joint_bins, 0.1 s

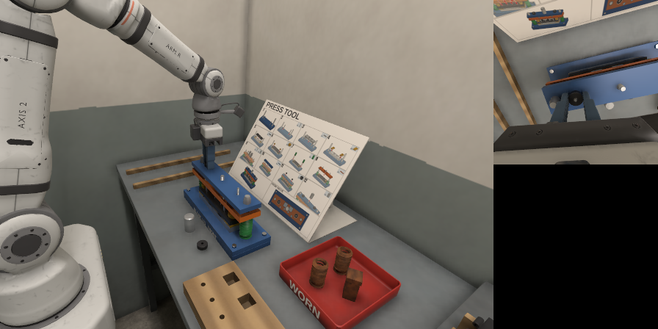R joints -17 11 114 0 55 -155, 480 129 141, 1 0 -100, -13 -99 0, 25. Torso joints 410. Base. Camera 187 -529 490, 48 76 -44, 85 -52 4

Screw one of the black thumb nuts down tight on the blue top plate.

128 128 128 129 128 168 1 128 128 128 128
